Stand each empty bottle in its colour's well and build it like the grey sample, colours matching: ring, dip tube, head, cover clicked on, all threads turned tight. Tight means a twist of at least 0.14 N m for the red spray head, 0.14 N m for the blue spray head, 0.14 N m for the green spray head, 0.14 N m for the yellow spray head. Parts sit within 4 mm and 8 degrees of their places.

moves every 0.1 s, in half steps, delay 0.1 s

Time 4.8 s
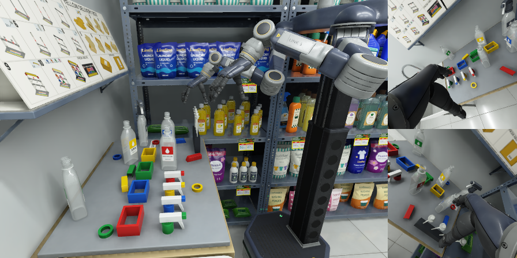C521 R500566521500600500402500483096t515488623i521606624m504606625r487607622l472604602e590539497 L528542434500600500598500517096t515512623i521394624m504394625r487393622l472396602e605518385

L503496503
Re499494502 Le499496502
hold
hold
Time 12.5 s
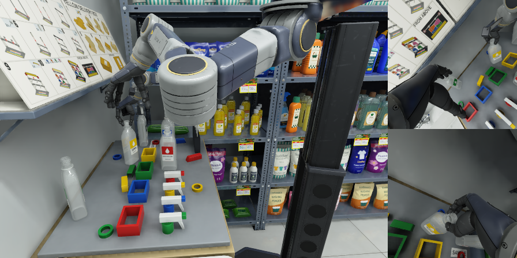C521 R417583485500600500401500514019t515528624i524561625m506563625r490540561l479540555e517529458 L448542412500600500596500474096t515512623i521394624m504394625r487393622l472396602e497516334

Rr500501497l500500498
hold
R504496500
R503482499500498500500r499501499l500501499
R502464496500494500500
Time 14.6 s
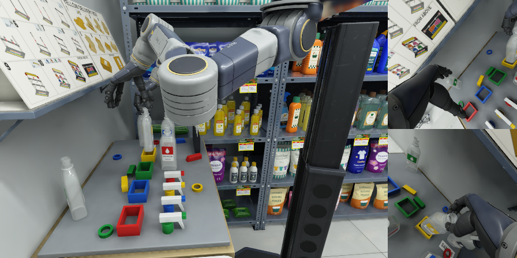C521 R439569494499600500405499467019t515528624i524561625m506563625r490542556l478542551e519530455 L448542412500600500596500474096t515512623i521394624m504394625r487393622l472396602e497516334

R501518503499498502500
R501520503
R504524502
R504530500
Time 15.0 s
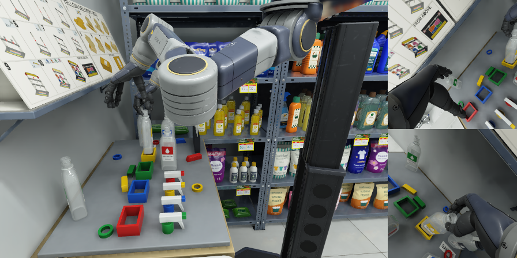C521 R438573494499600500406499467019t515528624i524561625m506563625r490542556l478542551e520531456 L448542412500600500596500474096t515512623i521394624m504394625r487393622l472396602e497516334

R504532500
R504530502
R504524502
R502518501
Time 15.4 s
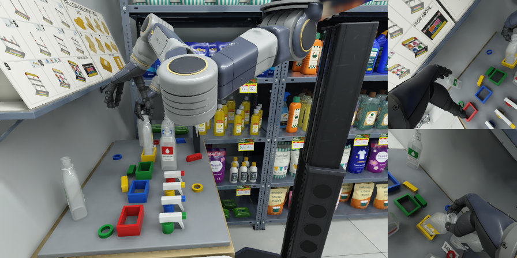C521 R438580494499600500406499467019t515528624i524561625m506563625r490542556l478542551e521534456 L448542412500600500596500474096t515512623i521394624m504394625r487393622l472396602e497516334

hold
hold
hold
Rt501506499i499497499m500497499
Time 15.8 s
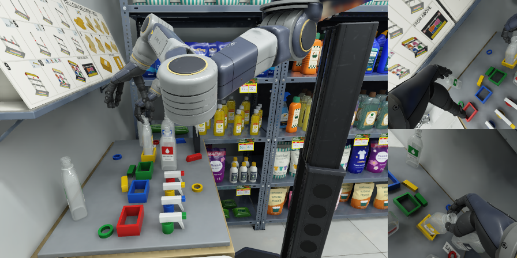C521 R438583494499600500406499467019t515528624i524561625m506563625r490542556l478542551e521535457 L448542412500600500596500474096t515512623i521394624m504394625r487393622l472396602e497516334

R504496502t500501500i500499500m500499500
Rt500499500i500502500m500502500
Rt500498500i500503500m500503500
Rt500497500i500504500m500504500
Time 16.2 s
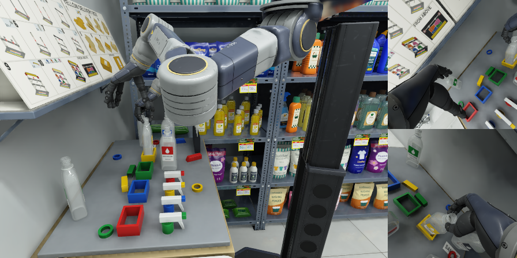C521 R438582494499600500406499467022t515526625i524562626m506564626r490542556l478542551e521535457 L448542412500600500596500474096t515512623i521394624m504394625r487393622l472396602e497516334

Rt500493500i500510500m500508500r500499502l500499501
Ri500510500m500509500l501497503
Rr500499506l501498505
hold
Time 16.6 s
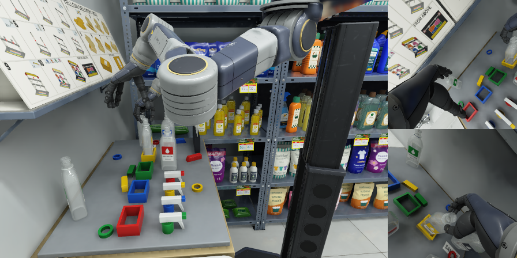C521 R438582494499600500406499467036t515521625i524572626m506572625r490541558l478540552e521535457 L448542412500600500596500474096t515512623i521394624m504394625r487393622l472396602e497516334

R504496502t500498500i500502500m500502500l500500502
R504476502t500490500i500510500m500510500r500500502l500500502
R507452499t500490500r500500502e491480490
R523440488r500500502e498480473
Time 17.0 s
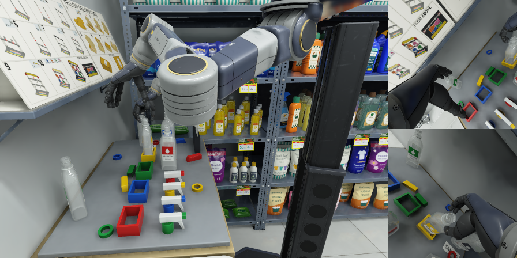C521 R438580494499600500406499467046t515516625i524577626m506578626r490541563l478539556e521534457 L448542412500600500596500474096t515512623i521394624m504394625r487393622l472396602e497516334

R543442475r500500502l500500502
R567460455500490500500r500500502
R583482440501478498500
R585502430501470498500l501500501e551528457
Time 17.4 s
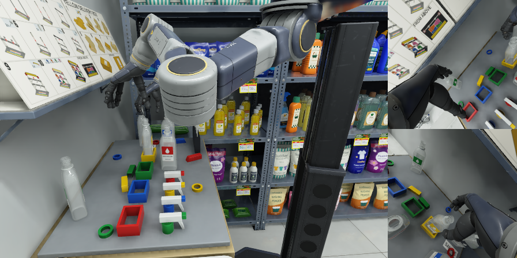C521 R446569488498600500407498464060t515509624i524584626m506585625r490540565l478539559e524533448 L448542412500600500596500474096t515512623i521394624m504394625r487393622l472396602e497516334

R582514426498466499500e554528460
R580524426499466497500e559532469
R575532426501464498500e563534475
R573540427501464498500e568534479
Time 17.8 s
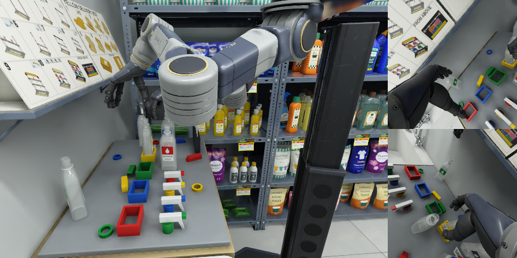C521 R464571472499600500418499443060t515509624i524584626m506585625r490541566l479539559e537540439 L448542412500600500596500474096t515512623i521394624m504394625r487393622l472396602e497516334

R571546426498464499500e569536486
R566552428498464499500e569534492
R562558431501466498500e566532498
R559564434501466498500e564530504
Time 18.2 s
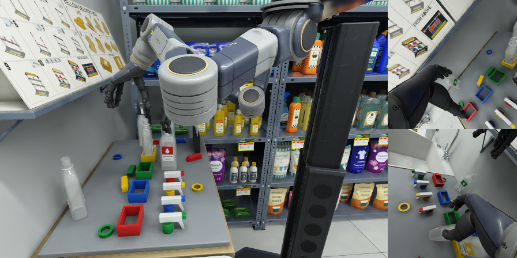C521 R479581455499600500436499423061t515509624i524584626m506585625r490541566l479539559e553548436 L448542412500600500596500474096t515512623i521394624m504394625r487393622l472396602e497516334

R556570437498466499500e559528510
R549576441498466499500e552526516
R547582446500464500500e543524521
R543586451500464500500e534520523
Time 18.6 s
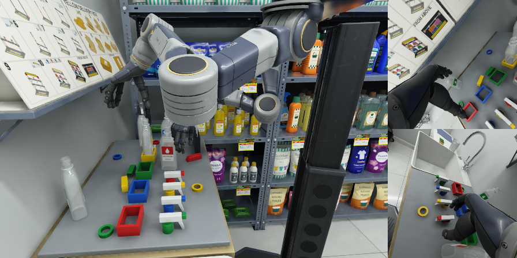C521 R490597441500600500458500409061t515509624i524584626m506585625r490541566l479539559e568555437 L448542412500600500596500474096t515512623i521394624m504394625r487393622l472396602e497516334

R539588456500466500500e523518523
R533584464498470499500e510516522
R524576474498474499500e499512517
R517560486500482500500e494506513
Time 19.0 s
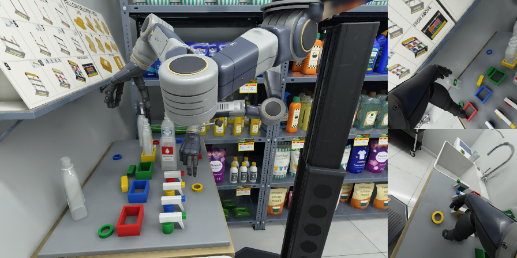C521 R498616431500600500483500402061t515509624i524584626m506585625r490541566l479539559e573559442 L448542412500600500596500474096t515512623i521394624m504394625r487393622l472396602e497516334

R510544491499490502500
R508524497
hold
R502498501500500500500
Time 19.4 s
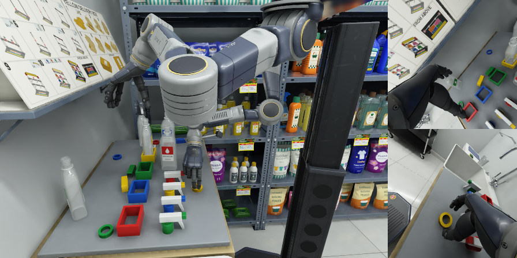C521 R501626428500600500492500400061t515509624i524584626m506585625r490541566l479539559e573560445 L448542412500600500596500474096t515512623i521394624m504394625r487393622l472396602e497516334

R502498501
R502500501t500504500i500496500m500496500
R500514500t500505500i500495500m500495500
R501526498i500495500m500495500
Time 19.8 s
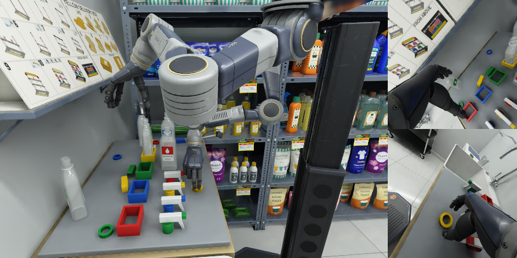C521 R501626428500600500492500400059t515509624i524583626m506584625r490541566l479539559e573560445 L448542412500600500596500474096t515512623i521394624m504394625r487393622l472396602e497516334

R500526500t500504500i500495500m500495500
R502520501t500504500i500495500m500495500
R504512502t500504500i500495500m500495500
R504506502t500504500i500494500m500495500
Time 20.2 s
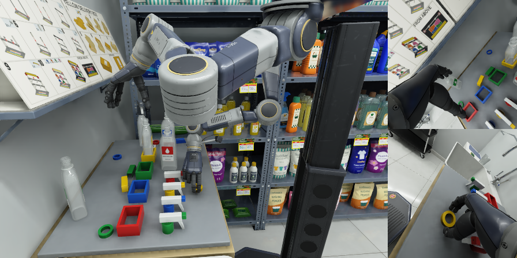C521 R500632428500600500492500400047t515515625i524577626m506577625r490541566l479539559e571561446 L448542412500600500596500474096t515512623i521394624m504394625r487393622l472396602e497516334

Rt500504500i500494500m500495500
Rt500504500i500494500m500495500
Rt500499500i500499500m500495500
Rt500503499i499498499m500499499
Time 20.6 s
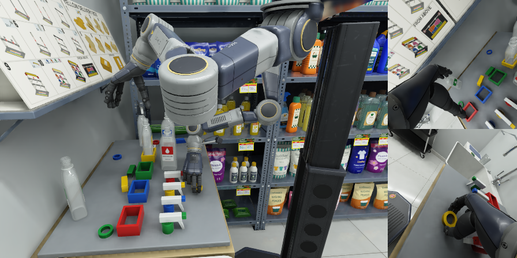C521 R500633428500600500492500400038t515518625i524571626m506571626r490541566l479539559e571561446 L448542412500600500596500474096t515512623i521394624m504394625r487393622l472396602e497516334

Rt501509499i499496499m500498499r500500499l500500499
Rt501513498i499495499m500497499r500500497l500500497
R502494501m500496499l501500497
R501474503i499493498m500495498r500500497
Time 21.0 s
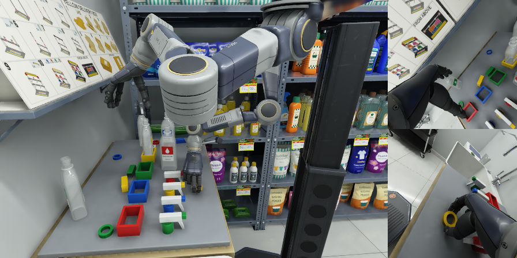C521 R500633428500600500492500400037t515519624i524570625m506571625r490541565l479539558e571561446 L448542412500600500596500474096t515512623i521394624m504394625r487393622l472396602e497516334

R498452504m500494498r500500497l501501498e499494487
R490428509t500511498l500500498e493488482
R483412514500504500500t500512498i500494499r500500497l500500498e485486480
R473402521498516499500l500500498e481484479
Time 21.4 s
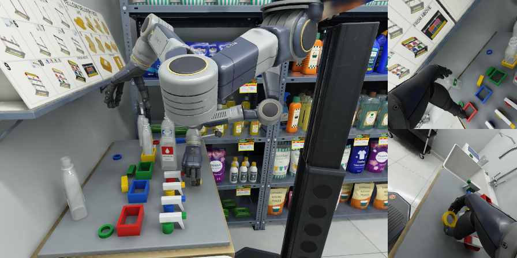C521 R499623429500600500492500400036t515519624i524570625m506570625r490540561l479540555e571560444 L448542412500600500596500474096t515512623i521394624m504394625r487393622l472396602e497516334

R467400527494526499500t501513498r500501497l500501498e476480474
R462402534493530501500l500501498e468476473
R457406538493532501500e458472476
R451412544493534501500r500501498l500501499e450470479
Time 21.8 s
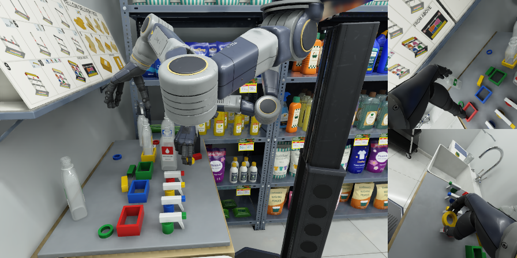C521 R491602434499600496475496403036t515519624i525570625m506570625r490541558l479540553e567555439 L448542412500600500596500474096t515512623i521394624m504394625r487393622l472396602e497516334

R445418548494534504500e444468484
R440424553494534504500e437466490
R438430558494534504500r499501499l500501499e434464498
R436438562494534504500e433464504
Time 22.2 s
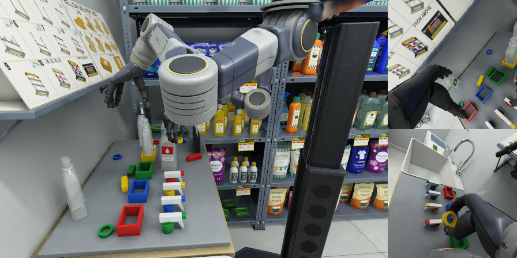C521 R479583444495600492451491413036t515519624i525570625m506570625r490542556l478541552e555549435 L448542412500600500596500474096t515512623i521394624m504394625r487393622l472396602e497516334

R435444566496534505500e432464510
R432454571496532505500e434466517
R430462577495532507500e437468525
R431474579495534507500e442472529
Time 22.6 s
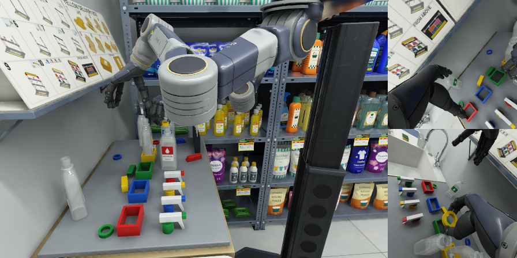C521 R464571458490599490431486429036t515519624i525570625m506570625r490543556l478542551e540541437 L448542412500600500596500474096t515512623i521394624m504394625r487393622l472396602e497516334

R434482583496534505500e448476534
R437494586497534507500e454480537
R441504588499532508500
R454514582498524506500
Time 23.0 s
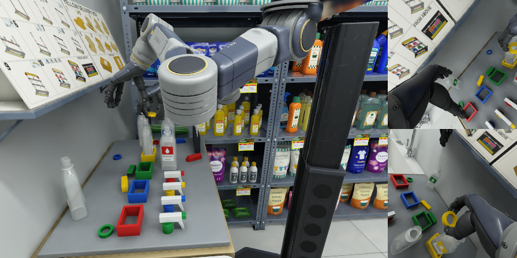C521 R448567476484598489416481449036t515519624i525570625m506570625r490543556l478542551e528535444 L448542412500600500596500474096t515512623i521394624m504394625r487393622l472396602e497516334

R467522573498516504500
R480528552
R492528534
R499516517
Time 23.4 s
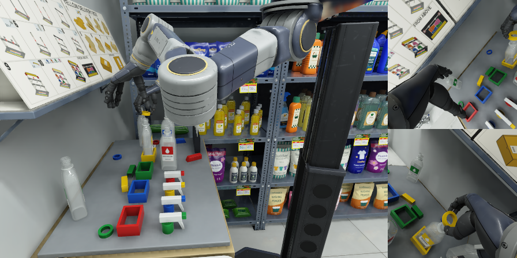C521 R439572492480598491411478460036t515519624i525570625m506570625r490543556l478542551e522534454 L448542412500600500596500474096t515512623i521394624m504394625r487393622l472396602e497516334

hold
hold
hold
R506508501
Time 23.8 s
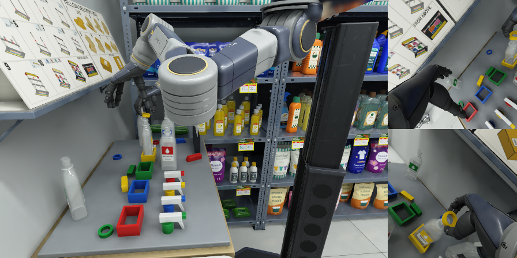C521 R438574494480598491411478460036t515519624i525570625m506570625r490543556l478542551e522535456 L448542412500600500596500474096t515512623i521394624m504394625r487393622l472396602e497516334

R508514501
R506514502e500500500
R502510501
R498506499
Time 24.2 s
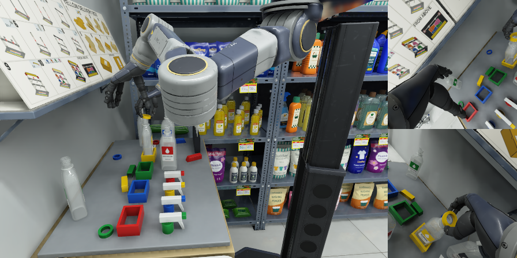C521 R439577494480598491411478460036t515519624i525570625m506570625r490543556l478542551e522536456 L448542412500600500596500474096t515512623i521394624m504394625r487393622l472396602e497516334

R496502498
R498502499504500495500
R498504499507500490500
R496508498509500480500
